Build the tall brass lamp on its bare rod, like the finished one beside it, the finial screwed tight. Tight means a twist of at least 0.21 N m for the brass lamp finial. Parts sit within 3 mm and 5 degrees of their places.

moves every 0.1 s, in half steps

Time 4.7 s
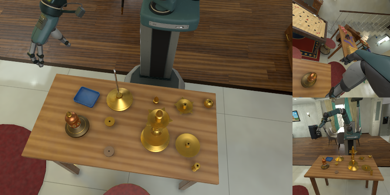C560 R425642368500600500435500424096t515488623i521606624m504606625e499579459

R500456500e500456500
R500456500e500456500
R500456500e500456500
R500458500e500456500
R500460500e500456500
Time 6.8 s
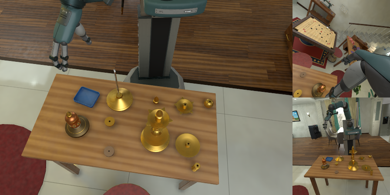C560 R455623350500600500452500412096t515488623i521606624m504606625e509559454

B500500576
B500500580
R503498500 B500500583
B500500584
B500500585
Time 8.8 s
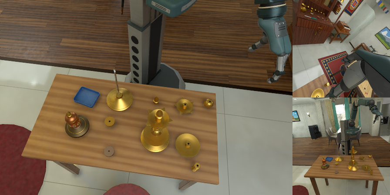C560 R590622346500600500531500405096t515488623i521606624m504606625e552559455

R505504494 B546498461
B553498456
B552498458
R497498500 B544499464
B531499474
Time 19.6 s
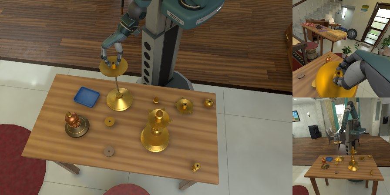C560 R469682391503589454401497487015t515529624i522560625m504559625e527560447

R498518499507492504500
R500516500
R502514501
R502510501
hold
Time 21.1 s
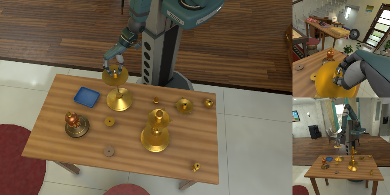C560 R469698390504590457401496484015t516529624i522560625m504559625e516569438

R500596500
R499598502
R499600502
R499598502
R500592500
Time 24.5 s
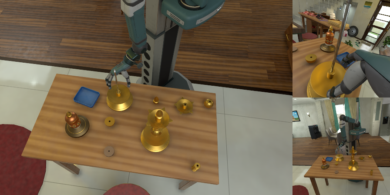C560 R471735398501590456401496488083t515498624i521595625m504596626e495603425

R565496551494504501500
R583510547494502501500
R595520539493498499500
R602524530494494498500
R604524518497488497500
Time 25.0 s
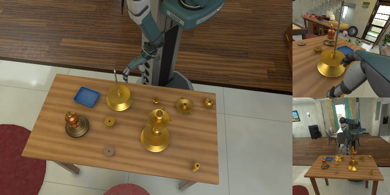C560 R494738409502588452401496487082t515498624i521595625m504596626e494612421

R606522510498484496500
R607518500499478494500
R605514488501474493500
R605512480502468494500
R603508476504466495500
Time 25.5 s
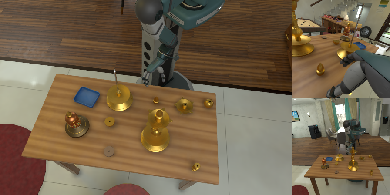C560 R521742408517588455406500465082t515498624i521595625m504596626e506624406

R600504473504464495500
R595502470504464495500
R594500468504462495500
R593496465503462497500
R593494465503462497500
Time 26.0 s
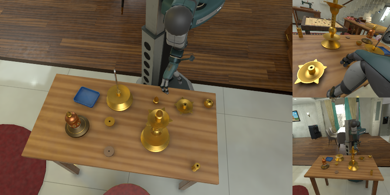C560 R545742400533588466423504436082t515498624i521595625m504596626e531624392

R577494473500470497500
R541496485
R514498496
hold
R503500500500500500500
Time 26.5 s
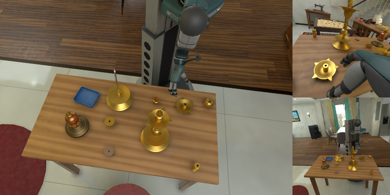C560 R553742398537588469430505429082t515498624i521595625m504596626e543622389

hold
hold
R499498492500500500500
R501494480500498500500
R514490465500492500500
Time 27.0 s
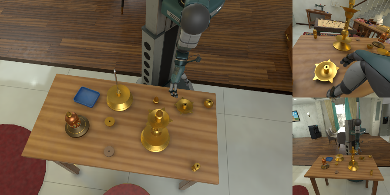C560 R554741395537588470431505428082t515498624i521595625m504596626e544620389

R528486456500486500500
R557484462497478500500
R584486473494472498500
R600490486491468498500
R599494493493468496500
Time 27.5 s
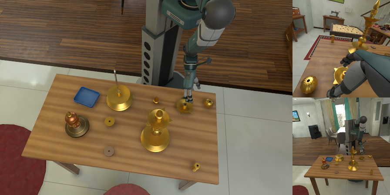C560 R572738388544586475449502414082t515498624i521595625m504596626e561614389

R585506495493474496500
R568518494495480496500
R544524494497488497500
R524520496498494499500
R508510499
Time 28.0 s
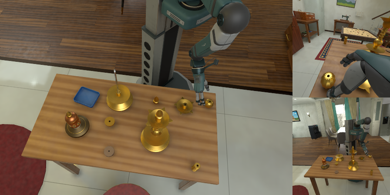C560 R585742387548585479460500408082t515498624i521595625m504596626e575618390

hold
hold
R504508498500498500500t500506500i500495500m500495500
R509518495
R518530491500494500500t500506500i500495500m500495500
R525538489500494500500t500506500i500495500m500495500
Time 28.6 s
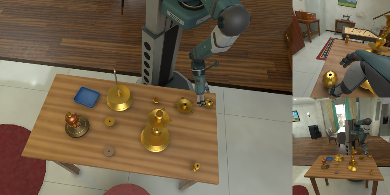C560 R587745386549585480462500407072t515503624i521591625m504591626e577622390

R525542489500494500500t500505500i500495500m500495500
R523538491500494500500t500505500i500495500m500495500
R518528494t500505500i500495500m500495500
R511518496500496500500t500505500i500495500m500495500
R505510497t500505500i500495500m500495500
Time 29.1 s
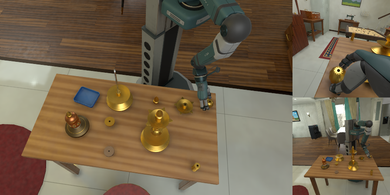C560 R592754384550585482467500406057t515510624i521583625m504583626e582629390

Rt500504500i500495500m500495500
R500500500t500504500i500495500m500495500
Rt500499500i500495500m500495500
Ri500499500m500495500
Rt500501500m500499500
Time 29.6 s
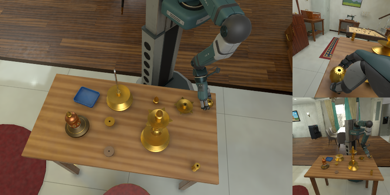C560 R592754384550585482467500406050t515512624i521578625m505576626e582630390

Rt501511499i500495499m500498499
Rt501521497i500488498m500496498
Rt502527495i499484497m500492498
Rm500492498
R500498500t502525495i499483497m500490498
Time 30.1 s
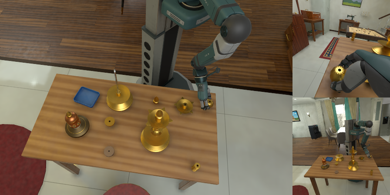C560 R592754384550585482467500406045t515516624i521577625m504576625e582630390

R500490500
R497480500
R491460498502502501500
R483444496503506500500
R456436490504514501500
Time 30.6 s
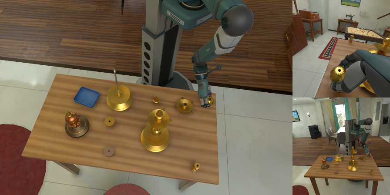C560 R590746383549585482464501407045t515515624i521576625m504576625e580622390

R430438484509522502500
R413444480509526502500
R405450476510530500500
R403452477510530500500
R401450478507530501500
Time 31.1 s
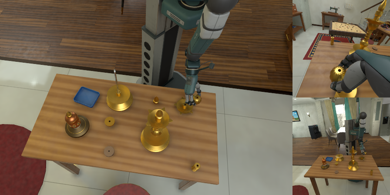C560 R567732377543587478442508419045t515515624i521576625m504576625e561602393

R400446480504530501500
R403442480503528500500
R407436481501528498500
R410432483498526499500
R411430486498526499500
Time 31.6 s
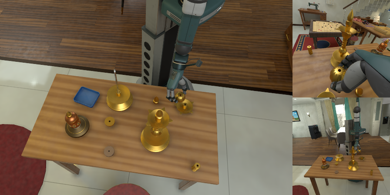C560 R543716372538587469424510435045t515515624i521576625m504576625e544583406

R410430490497524500500
R410430496497524500500
R410430499496524502500
R410432506496524502500
R407436512496524502500
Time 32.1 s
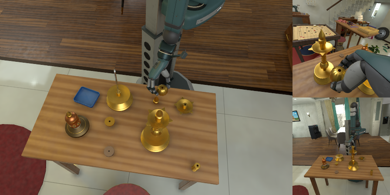C560 R523701371531586460413508451045t515515624i521576625m504576625e537568424

R407440519496524502500
R404444522495524503500
R403448529496524505500
R404454535496524505500
R404458540497524503500
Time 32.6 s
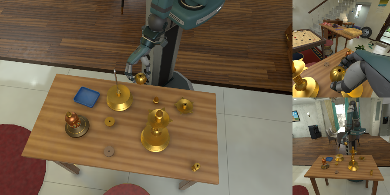C560 R496686377518585450404504473045t515515624i521576625m504576625e534560439

R403462545499524504500
R405466546498522506500t501526495
R409472547498520506500
R422480542499518504500
R435486535500514503500
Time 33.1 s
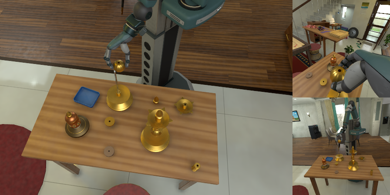C560 R475679386506585447401501489045t514515624i521576625m504576625e531558448

R456496526500510503500
R473502517
R488502508
hold
R500498503500500500500
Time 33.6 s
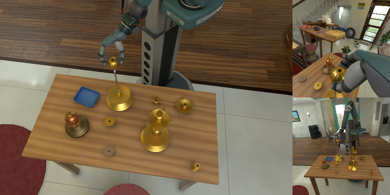C560 R469679390503585447400500494045t514515624i521576625m504576625e529559448

hold
hold
R500506500501500498500t503526495
R500514500
R500520500503500497500
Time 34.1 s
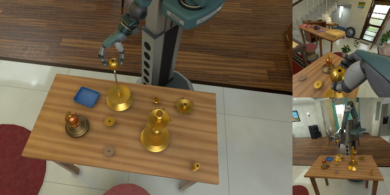C560 R469680390503585448400500494045t514515624i521576625m504576625e528559448

R500522500
R500520500
R500520500
R500522500
R502530501
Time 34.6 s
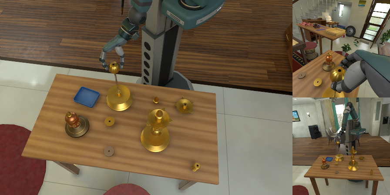C560 R469687390504586449400502494045t514515624i521576625m504576625e524562444

R502546501t504526494
R500564500
R499582502
R499594502
R500602500
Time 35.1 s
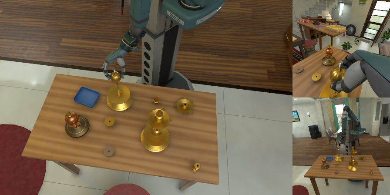C560 R469707390504586449400502494045t515515624i521576625m504576625e511575434

R500600500
R499596502
R499588502
R502570501
R502550501
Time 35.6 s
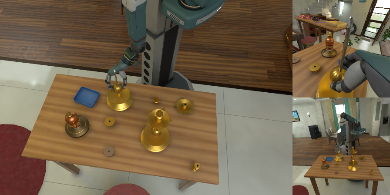C560 R469729390504586448400501494045t515516624i521576625m504576625e499596425

R499532502
R499520502500502500500
hold
hold
R500498500500500500500
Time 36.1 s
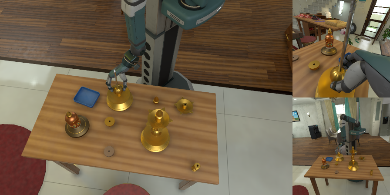C560 R469733390504585448400502495045t516515624i521576625m504576625e497601423

hold
R500500500t501520497i499488498m501493499
Rt500507499i500496499m500498499
Rt500499500i500501500m500501500
Rt500497500i500503500m500503500
Rt500496500i500505500m500505500
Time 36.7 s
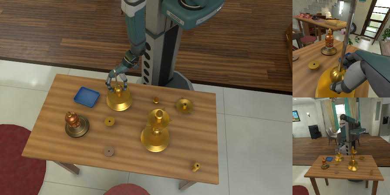C560 R469733390504585448400502495050t515512624i522578625m504578625e497601423

Rt500491500i500511500m500511500
Rt500493500i500508500m500509500
Rt500496500
Rm500501500
Rt500501500
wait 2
R500498500
R501494506500502500500
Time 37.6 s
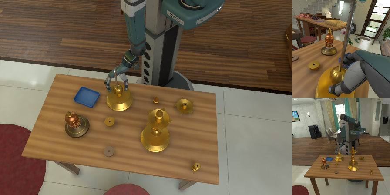C560 R469733390504585448400502495065t515506624i522586625m504587626e497601423

R500486516
R503474531500504500500
R510466542503506500500
R527472546507500498500
R549484541510494498500
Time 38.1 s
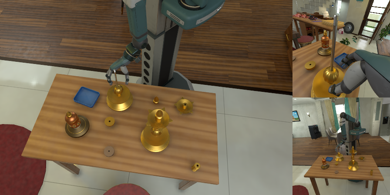C560 R470727397503586449400502498065t515506624i522586625m504587626e498594428

R575500525511486499500
R595512508510478498500
R604518490507476498500
R606520478501474498500
R605520467497474500500
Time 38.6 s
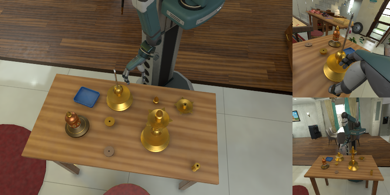C560 R495730400512590457402504480065t515506624i522587625m504587626e503596420

R602516457493472499500
R602514449491472498500
R600514445493472496500
R596514440493472496500
R590512434490472497500
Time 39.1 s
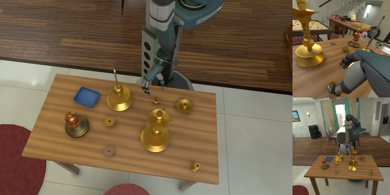C560 R520733388524587457410503456065t515506624i522587625m504587626e519604403

R587510429490474497500
R582506422491474495500
R577504416494476495500
R571502411495478496500
R562500406495482496500
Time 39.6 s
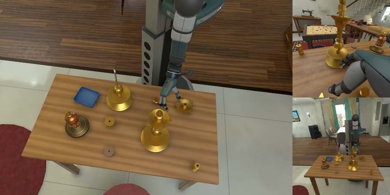C560 R541735368536583458422502438065t515506624i522587625m504587626e538606394

R553498401496484499500
R543496398497486500500
R537492396499488502500
R529490392499488502500
R524490390500490503500
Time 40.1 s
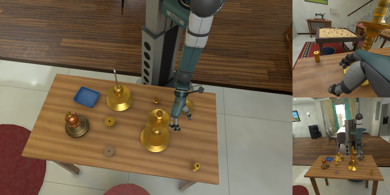C560 R552734341541582461430501428065t515506624i522587625m504587626e549605393

R518492390502492501500
R515492391500492503500
R511494392502492504500
R510498397502494504500
R509502411500494503500
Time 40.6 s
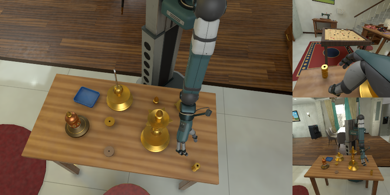C560 R556733313542584465436500423065t515506624i522587625m504587626e553610391

R508508431500496503500
R506510455500496503500
R503510474
R502508491
hold
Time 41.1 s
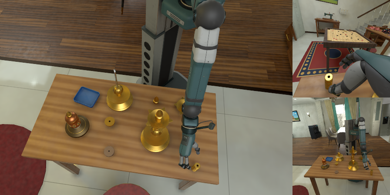C560 R558735302542585467438500421065t515506624i522587625m504587626e554616389

hold
hold
R503508497500500500500t500505500i500495500m500495500
R508518494
R515530489500498500500i500495500m500495500
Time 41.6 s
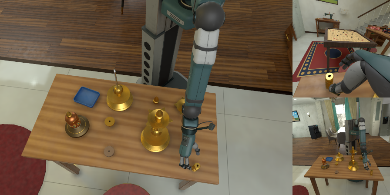C560 R559737302542585467438500421058t515510625i522583625m504583626e554618388

R520538485500496500500t500504500i500495500m500495500
R521542484500496500500t500504500i500495500m500495500
R519538487t500504500i500495500m500495500
R513528490500498500500t500504500i500495500m500494500
R509520492t500504500i500495500m500494500
